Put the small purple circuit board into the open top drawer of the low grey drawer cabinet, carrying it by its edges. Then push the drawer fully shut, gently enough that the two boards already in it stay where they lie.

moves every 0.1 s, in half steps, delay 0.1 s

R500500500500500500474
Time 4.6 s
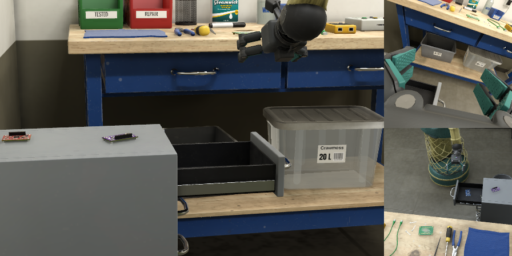C513 R543537613480537591598501521112e584402537

R493502498498498499500
R479506493495498497500
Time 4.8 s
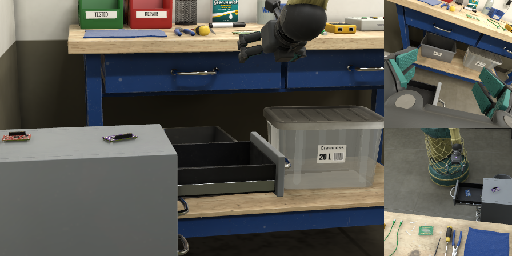C513 R543537613480538590598501522088e584401537

R455512488491494496500
R430520480486490494500
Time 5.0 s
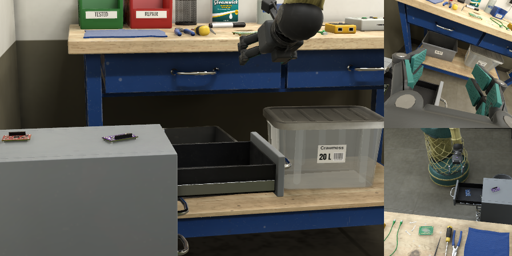C513 R538539612479541589597500524086e583402536

R414526474481488493500
R405528471479486491500
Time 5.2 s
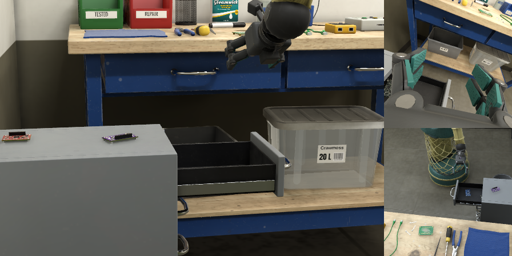C513 R529542609476547585596499528086e580403534

R403528471479486491500e476514490
R403528471479486491500e475518491
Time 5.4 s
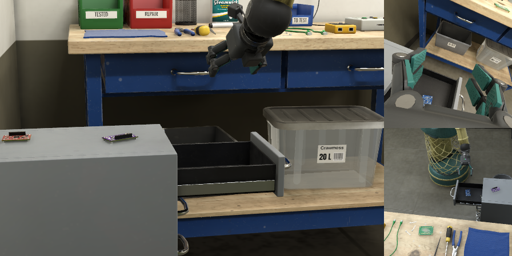C513 R518545606474555580595498532086e577405533

R401528472479486491500
R401528472477486492500
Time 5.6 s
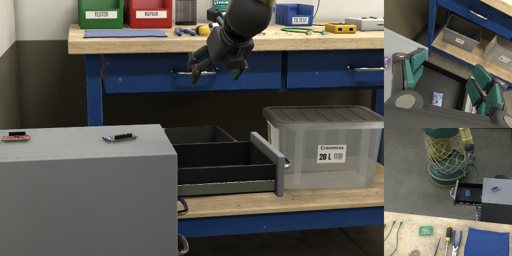C513 R508548603472562574593497537086e573407530

R403528471477486492500
R403528473479486491500e458532474
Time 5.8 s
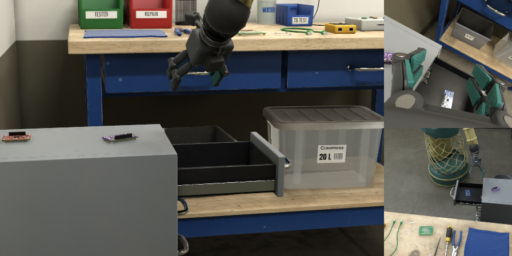C513 R497551599471569567591497542086e568411527

R405528471479484491500e464536489
R405528471479484491500e483538528
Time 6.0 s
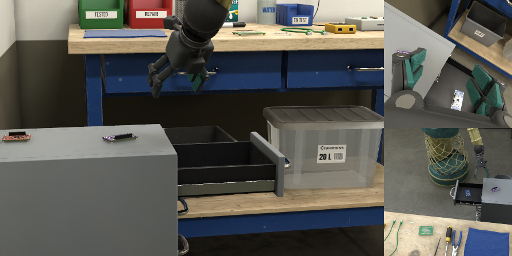C513 R486555596470575559588497547086e564415525

R409528473479486493500e505544578
R413528477479488493500e516554603
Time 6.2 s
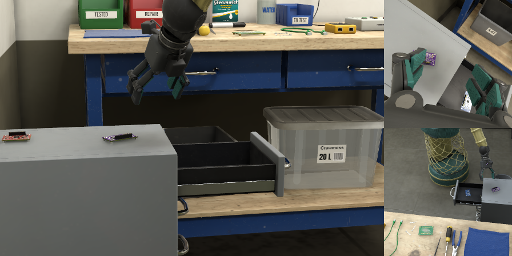C513 R476558593470580552585498552086e564419533

R429522483484490494500e515554589
R453514486489492497500
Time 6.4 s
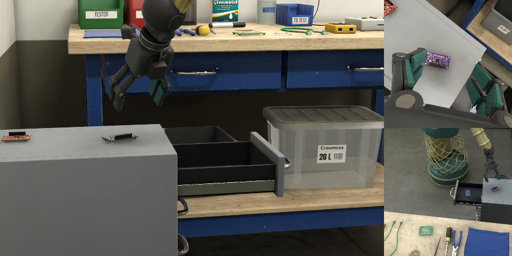C513 R467560590471584546583499555086e565426543

R475506492493496498500
hold
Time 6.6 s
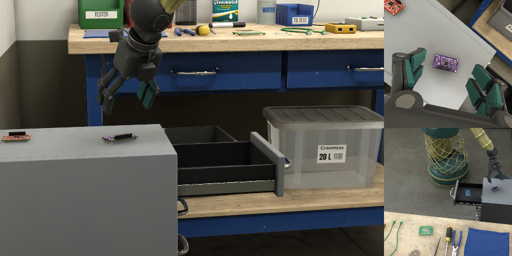C513 R464561589471585543582500557086e566429547

R500500500
hold
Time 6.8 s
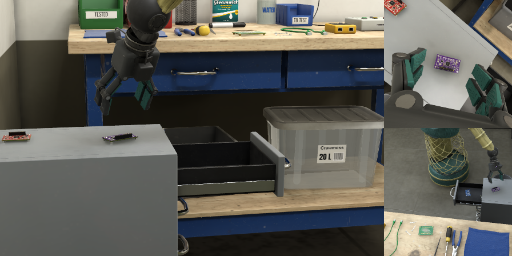C513 R464561589471586543582500557086e566429547

hold
hold
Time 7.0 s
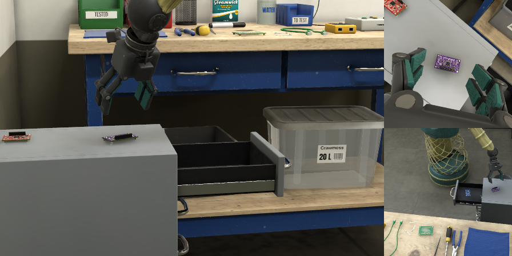C513 R464561589471586543582500557086e566429547

R495500512500498500500
R490504524
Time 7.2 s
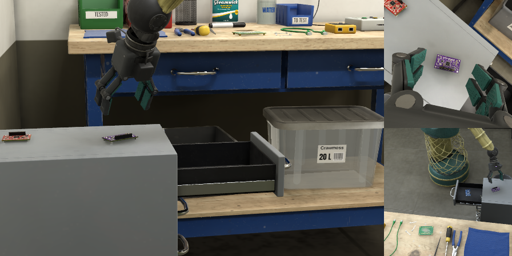C513 R464561590471586543582500557086e566429548

R482518540500496500500
R477534546500494500500
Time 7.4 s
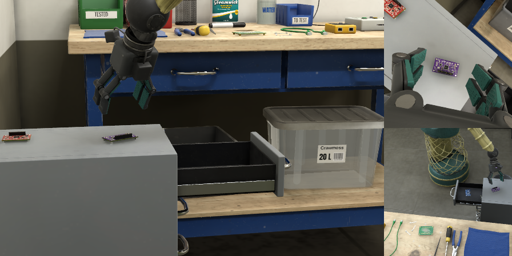C513 R462563594470586542581500558086e566433551

R486554533
R496568509
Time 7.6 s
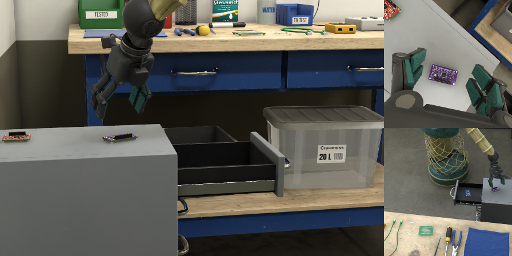C513 R460568598470586541580500559086e565439554

R499556498
R498534499
